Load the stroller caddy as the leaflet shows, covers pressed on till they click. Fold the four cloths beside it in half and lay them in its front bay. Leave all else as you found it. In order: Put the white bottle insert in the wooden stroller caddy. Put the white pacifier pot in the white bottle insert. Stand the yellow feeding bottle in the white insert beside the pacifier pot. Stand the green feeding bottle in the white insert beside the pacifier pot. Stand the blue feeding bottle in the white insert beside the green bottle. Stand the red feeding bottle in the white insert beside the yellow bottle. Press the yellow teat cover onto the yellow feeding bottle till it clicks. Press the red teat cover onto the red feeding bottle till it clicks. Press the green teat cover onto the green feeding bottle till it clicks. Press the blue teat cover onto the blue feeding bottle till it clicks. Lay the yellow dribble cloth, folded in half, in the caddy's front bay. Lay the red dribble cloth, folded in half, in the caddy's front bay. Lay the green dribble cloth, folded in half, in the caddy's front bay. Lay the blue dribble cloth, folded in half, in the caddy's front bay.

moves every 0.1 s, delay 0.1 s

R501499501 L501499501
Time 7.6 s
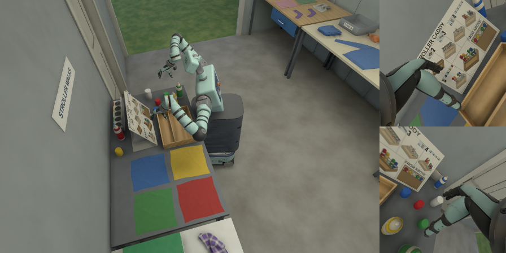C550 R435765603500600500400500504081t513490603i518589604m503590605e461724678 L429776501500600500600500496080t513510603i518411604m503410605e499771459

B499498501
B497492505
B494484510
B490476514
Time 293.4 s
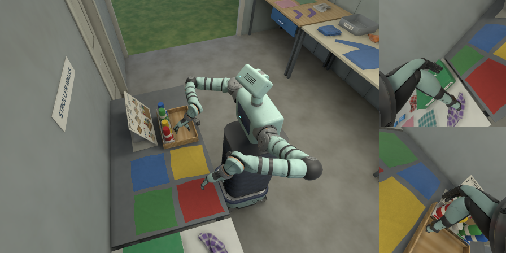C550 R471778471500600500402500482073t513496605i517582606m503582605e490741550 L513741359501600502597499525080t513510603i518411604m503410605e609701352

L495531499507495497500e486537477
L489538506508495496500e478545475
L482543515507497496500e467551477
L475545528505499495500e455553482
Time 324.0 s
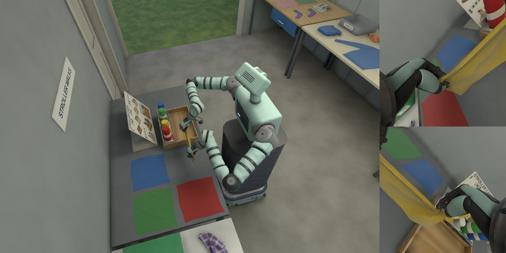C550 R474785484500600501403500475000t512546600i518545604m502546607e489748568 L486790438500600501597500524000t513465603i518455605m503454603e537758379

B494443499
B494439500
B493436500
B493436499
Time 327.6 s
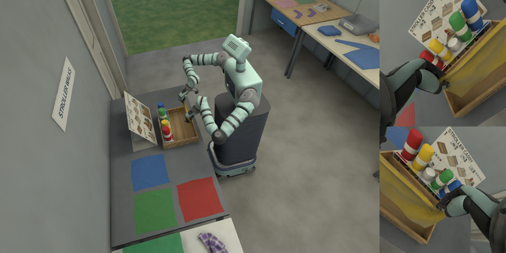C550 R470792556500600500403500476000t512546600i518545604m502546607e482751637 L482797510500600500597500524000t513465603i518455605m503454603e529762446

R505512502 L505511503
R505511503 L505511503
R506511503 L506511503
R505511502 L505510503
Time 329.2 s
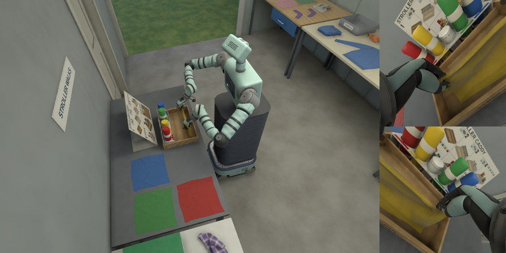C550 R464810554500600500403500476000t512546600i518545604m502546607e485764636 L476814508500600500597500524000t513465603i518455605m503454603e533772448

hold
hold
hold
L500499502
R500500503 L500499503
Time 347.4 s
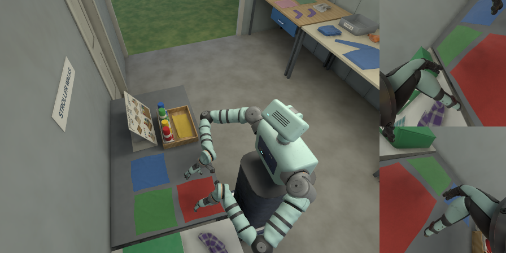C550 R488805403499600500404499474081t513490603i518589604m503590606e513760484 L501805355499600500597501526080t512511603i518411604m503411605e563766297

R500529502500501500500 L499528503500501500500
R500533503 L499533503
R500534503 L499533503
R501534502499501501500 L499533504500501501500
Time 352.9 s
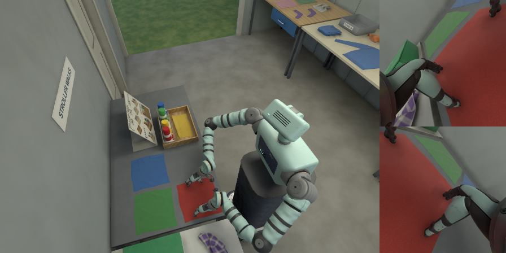C550 R488836404498600500403498476081t513489603i518589604m503590605e520776483 L499835357498600499597502525080t513506604i518411604m503411605e567780304

Rt500504501i500496501m500495500 Lt500491502i500507501m500503500
Rt500510501i500490501m500490500 Lt499486501i500513501m500510500
Rt500513501i500488500m500488500 Lt499485501i500514501m500512500
Rt500516501i500488500m500487500 Lt500498501i500512500m500513501
Rt500515501i500489500m500487501 Li500511500m500513500
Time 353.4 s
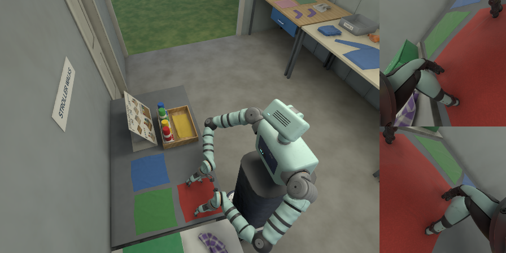C550 R488835404498600500403498475072t512496604i518578605m503582605e520776483 L499835358498600500597502524068t513501604i518424606m503417605e567780304

Rt500501500i500493500m500487500 Li500505500m500512500
Ri500495500m500488500 Lt500501500i500504500m500512500
R501501501i500495500m500501500 L502501500t500499500i500501500m500501500
R502500501t501510501i500497500m500501500 Lt500492501i500505500m500501500
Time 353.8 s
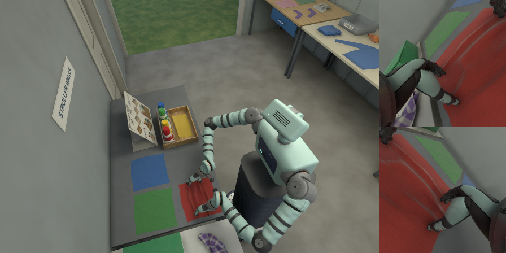C550 R487835404498600500403498475060t512499604i518569605m504573605e520776483 L499835357498600500597502524062t513503605i518431606m503426605e567780304

Rt501517501i500494500m500498500 Lt500485501i500509499m500503500
Rt501522500i500491499m500495500 Lt500482501i499511499m500505500
Rt501520499 Lt501482500i499510498m500505499
Rt501518498i500493498m500495499 L499502499t501483499i500506498m500505499
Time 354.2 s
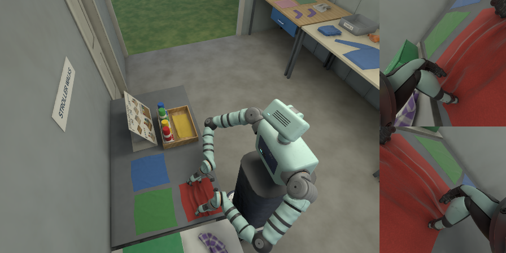C550 R488835404499600500403499475044t513509605i518561605m504571605e520776483 L500835358498600500597502524050t512497605i517441605m503429605e567780304

R498502500t501516497i499492499m500492499 Lt501485499i500505499m500504500
Rt501511498 Lt501485499i500504500m500504500
R499501500t500506499i500497500 Lt501485498i500505500m500505500
Rt500502500m500497500 L499501499t501484498i500505499m500506499
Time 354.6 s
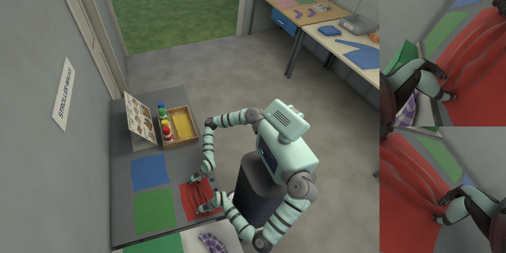C550 R488835404499600500403499475023t513522603i517553604m504563604e520776483 L500835358499600500597501524039t512492605i517447604m503434605e567780304

Rt500500501i500501501 Lt501484497i500505499m500506499
Rt500499501i500501501 L500501499t501491499i500504500m500506500
Lt500497500i500502501
Rm500499500
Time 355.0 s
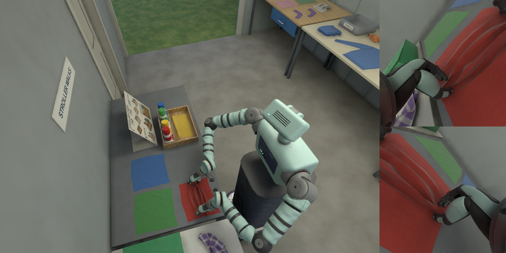C550 R488835404499600500403499475024t513521604i517554605m504561604e520776483 L499835358499600500597501524021t513480604i517452603m503441604e567780304

Rm500499501 Lt499500500i500500501m500502500
Rt500499500
Rt500502500i500498500m500498500 Lt500497500i500502500m500503500
Rt500508498i500494499m500496499 Lt500491499i500506499m500504500
Rt501514497i500491498m500495499 Lt501486497i500509497m500506499
R500500501t501515496i500491497m500495499 L500502499t501485496i500509497m500505499
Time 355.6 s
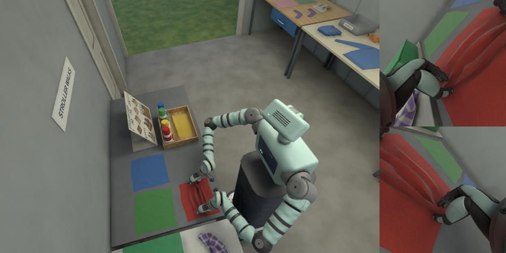C550 R488835404499600500403499475019t513522604i517550604m504558605e520776483 L500835358498600500597502524015t513479604i517456604m503446604e567780303

Rt501512497i500493498m500496499 Lt501487497i500507498m500505499
R500500500t500507498i500495499m500496499
Li499505499m500503500
Rt500506498i499495498m500497499 Lt500490497i499506498m500503500
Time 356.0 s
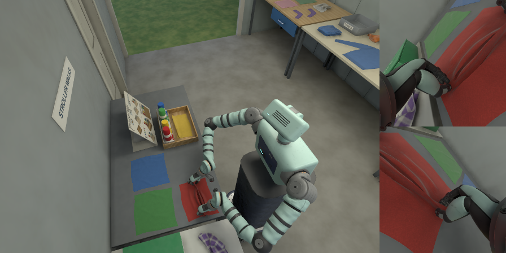C550 R488836404498600500403498475003t514533602i518545603m504553603e520776483 L499835357498600500597502524003t514472603i518460603m503451603e567780303

R501500500t501507498i499494498m500497500 Lt500489497i499507498m500503500
Li499508498m500503500
Ri500493498m500498500 Lt501491497m500503499
Rt501508498m500498500 Lt501491497i499508496m500503499
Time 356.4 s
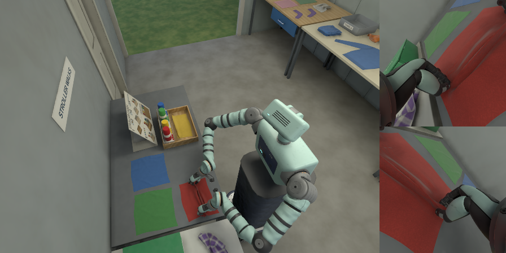C550 R488836404498600499403498475002t513533602i517545604m504550603e520776483 L499835357498600500597502524000t512468602i517463604m503454603e567780304

R501501501t501509497i500492497m500498500 Lt502490497m500503499
Rm500498500
R501501500t501510497i499491497
hold
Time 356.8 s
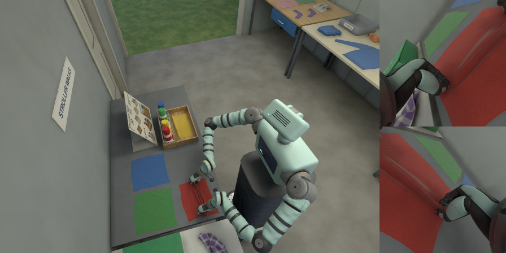C550 R488835404498600499403498475001t513533603i517544604m504548603e520776483 L499835358498600500597502524000t510467602i516462604m503457602e567780304

R501500500m500498500 L501500499m500501500
R501497500t501511496i500490497 L501496499i501509496
R500492501i500490496m500498499 L500491499
R501488500t501512496i499489496m500497499 L500488500
R501487500 L502487501t505490497m500501500
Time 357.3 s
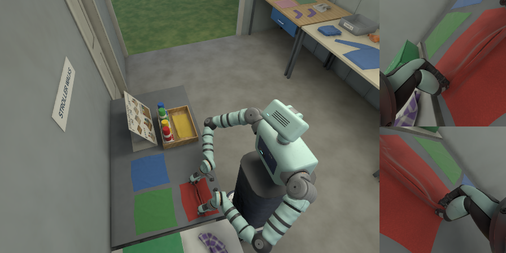C550 R488833404498600500403498475000t513532603i518544605m504547604e519775483 L499832357498600500597502525000t509467602i515462604m503458603e567779303

R501487501 L502487500t503502502i503498501m500498502
R501488501t502513495 L501488500t503499502i503500500m500501502
R501492500t502513495i500488495m500497499
Lt502496501i501498501
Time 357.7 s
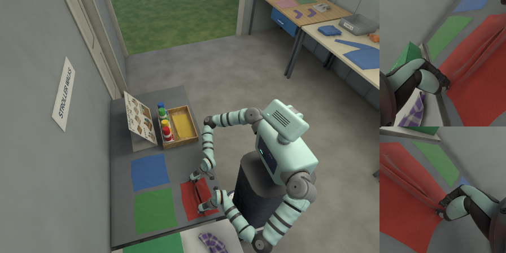C550 R488829404498600500403498475000t513532603i517544605m504546604e519773484 L499828357498600500597502525000t511468604i518461604m503458605e567778302

Lm500499500
Lt502495499i499501500m500501500
hold
Rt501514495
Ri497490496
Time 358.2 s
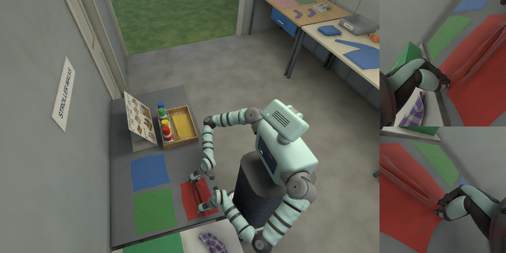C550 R488829404498600500403498475000t513533604i519543605m503547604e519773484 L499828357498600500597502525000t511465604i518458605m503458605e567778302

Lt502496499
hold
Ri497489495
hold
Lt502497499
Ri500488495m500496499
hold
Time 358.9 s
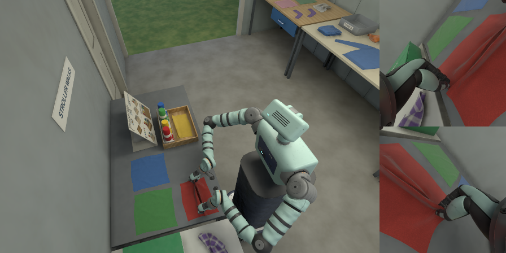C550 R488829404498600500403498475000t511532604i515544606m503546604e519773484 L499828357498600500597502525000t511465604i518458605m503458605e567778302

Lt502496499
Ri501487495 Lm500502499
Rt503515494
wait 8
Lt501497498i500502499
hold
hold
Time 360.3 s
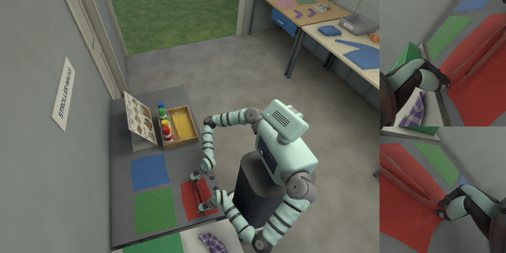C550 R488829404498600500403498475000t512532604i518543606m503546605e519773484 L499828357498600500597502525000t511465604i518458605m503458605e567778302

Lt501499500i500499500m500498500
R501500500 L502498501t501510501i501488502m500488501
R501501500 Lt501519501i501478501m500482501
R501501501 L502498501t501521501i500478500m501482500
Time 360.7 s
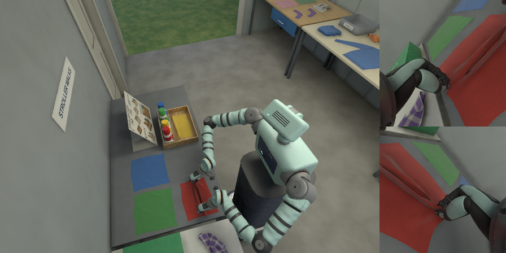C550 R488829404498600500403498475000t512532604i518543606m503546605e519773484 L500828357498600500597502525011t512473605i518449607m503449606e567778302

R501502501500500499500 L502498501500500499500t501515500m501485500
R500502500
R500501500 L502499501m500495500
R501501500
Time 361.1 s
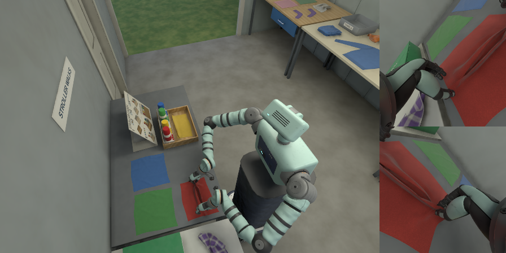C550 R488831404499600500403499475000t512532604i518543606m503546605e519774484 L500828358499600500597501525040t513487605i518434606m504435606e567778302

L502498501
hold
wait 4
L501498499
hold
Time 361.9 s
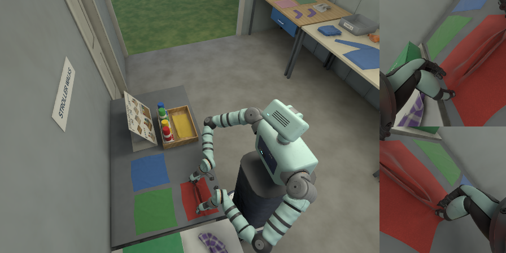C550 R488831404499600500403499475000t512532604i518543606m503546605e519774484 L500828358499600500597501525041t513488605i518434606m504434606e567778302

hold
R501499501 L501500500
R501501501 L501503500
R500504500 L501506500
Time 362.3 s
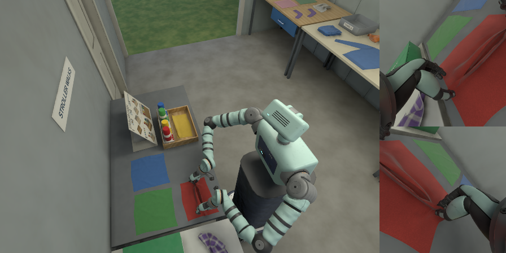C550 R488831404499600500403499475000t512532604i518543606m503546605e519774484 L500828358499600500597501525041t513488605i518434606m504434606e567778302

R500505500 L501508501
R501504500 L501509501
R501504500500501500500 L501508500500501500500
R500504500 L501507501
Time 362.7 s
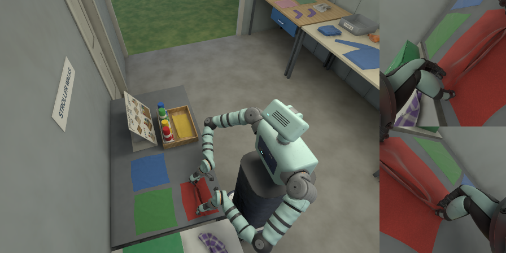C550 R487834404499600500403499476000t512532604i518543606m503546605e520776483 L500833358499600499597501524041t513488605i518434606m504434606e568780303

R501502500 L501504500
hold
Rm501496498 L501499500
hold
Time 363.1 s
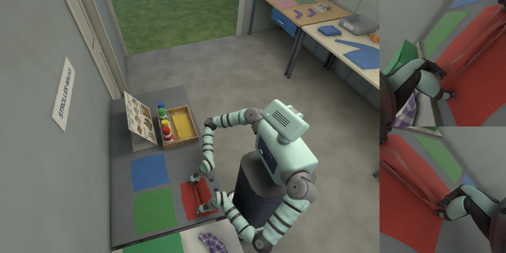C550 R487835404499600500403499476000t512532604i518543606m504546605e520776483 L500835358499600500597501524041t513488605i518434606m504434605e568780303

hold
Rm500496498
L501500500m499499500
R501500500 L501501500
L501501500
L501502500m500499500
hold
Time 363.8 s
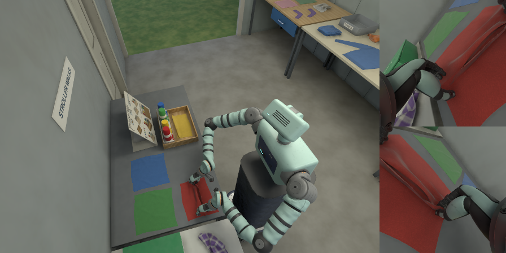C550 R487835404499600500403499476000t512532604i518543606m504546605e520776483 L500835358499600500597501524041t513488605i518434606m503434605e568781304

R500500500 L501501500
hold
hold
Lt500499500
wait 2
Rt502512496i499491497m500498499 Lt500506499i500493499m500492500
Rt502499499i500505500m500508500 Lt500513500i500486499m500485500
Rt501484501i500522501m500517501 Lt500521499i499478498m500477499
Rt501478501i500527501m500521501 Lt500525497i499479498m500473498
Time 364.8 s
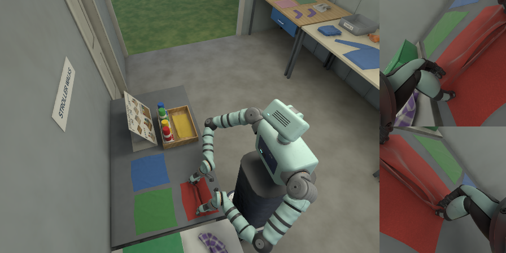C550 R487835404499600500403499476000t512532604i518543606m504547605e520776483 L500835358499600500597501524049t513491604i518428605m503430605e568781304

Rt500480501i499527499 Lt500522495i500491500m500477497
Rt500486500i499522498m500509500 L500501500t500510497i501500501m500483497
Rt500495500i499515497 Lt500498501m500498500
Ri500503499 L501500500t500493503m500507502
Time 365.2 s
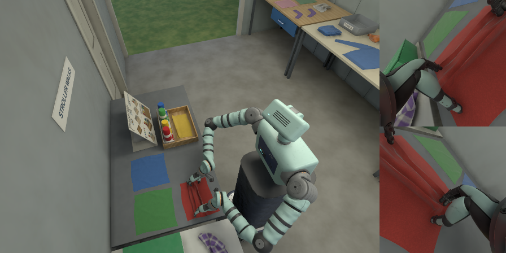C550 R487835404499600500403499476045t513512605i517572605m504567605e520776483 L500835358499600500597501524080t513516601i517411604m503401602e568781304

Rt500497500i501495501 Li500503501m500511503
Li500502501m500508503
Ri500495501 L501501500t500490503i500506502m500508502
Lt500484504i500509503m500510502
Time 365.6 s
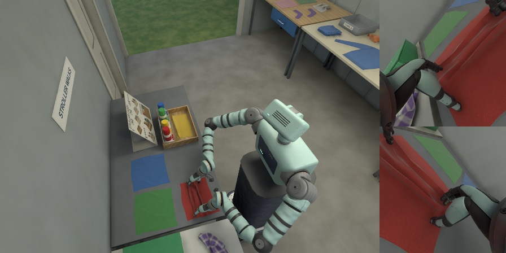C550 R487835404499600500403499476045t513512604i518570605m504568605e520776483 L500835358499600500597501524080t513511603i518412605m503406604e568781304

Rt500497500 Lt500481504i500511503m500511502
R501501501 Li500510502m500511501
Rt500497500 Lt501491502i500506501m500508501
R501500500t500496500m499501500 L501502500t501496500i500502500m500505500
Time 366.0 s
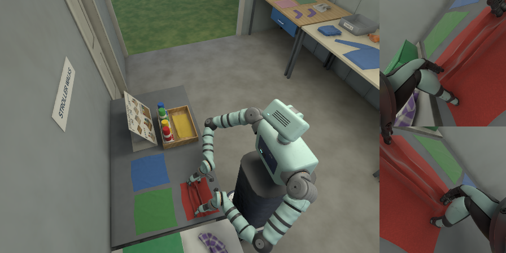C550 R487835404499600500403499476044t513511604i517568605m504568605e520776483 L500835358499600500597501524072t512501606i518419607m503413605e568781304

R500500500 L501501500t500499500
Lt501500500i500499500m500502500
hold
Lt500501500i500499499
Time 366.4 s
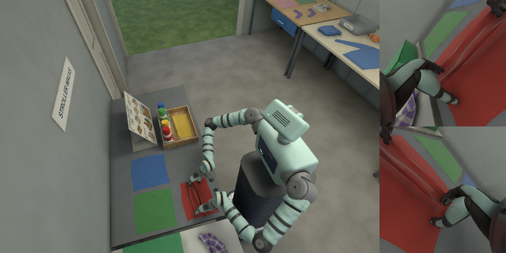C550 R487835404500600500403499476045t513510604i517568605m503568605e520776483 L500835358499600500597501524072t512502605i518419607m503415605e568781304

Rm500501500
Lt500502499i500498499
Lt500502499
R501497501 L501497500
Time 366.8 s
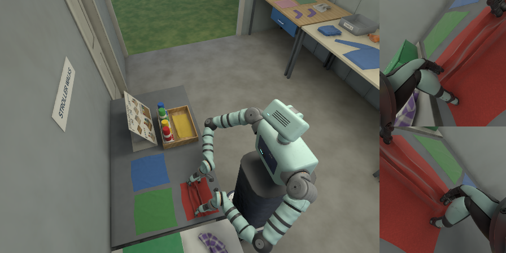C550 R487835404500600500403499476045t513510604i517568605m503569605e520776483 L500835358499600500597501524073t512502605i518418606m503415605e568781304

R500492500 L500490500501499499500
R500487500t500500501m501499500 L498483500m500501500
R500486500501499500500t500502500 L498481500t500505499i500497499m500497500
R500489500m500499500 L499485500
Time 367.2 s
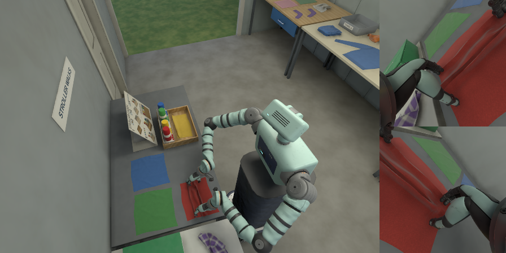C550 R487832404499600500403499476048t513508605i517568605m503569605e519774483 L499830358500600500597500525074t512504605i518417606m503416605e567779303

Li500497500
Rt500501500
Li500499500
hold
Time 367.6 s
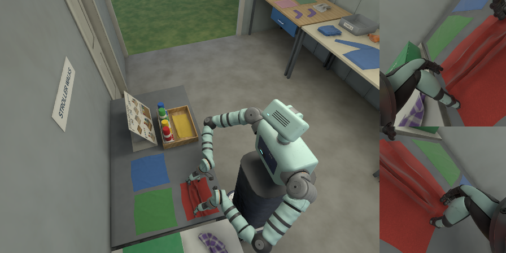C550 R487830404500600501403500475045t513510604i517568605m503568605e519774483 L499828357500600500597500525080t512508604i518413605m503413605e566778303

R500498500t500505500i500495500m500495500
R499498499t500510500m500490500
R498498499t500505500i500495500m500495500
R498499499499500500500t500504500i500496500m500495500
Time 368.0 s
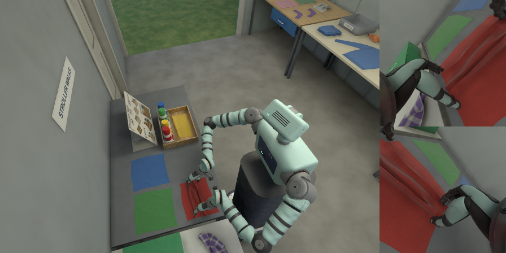C550 R486830404500600501403500475037t513514605i517565605m503564605e519774483 L499828357500600500597500525080t512508604i518416606m503413605e566778303

R498499499t500503500i500496500m500497500
R498498499i500496500
R499498499t500504499i500498500m500499500
Rt500501500
